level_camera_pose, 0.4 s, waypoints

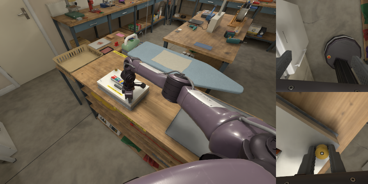R -52 648 497, 0 100 0, -1 0 -100, 23. L -511 376 62, 0 100 0, 84 0 55, 110. Base. Head -21 49. Camera 1596, 0 75 66, 100 0 0
R487662374500600500499500400023 L372594266500600500584500555110 B500500500 E500500

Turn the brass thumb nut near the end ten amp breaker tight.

R487662375500600500421500439015 L372594265
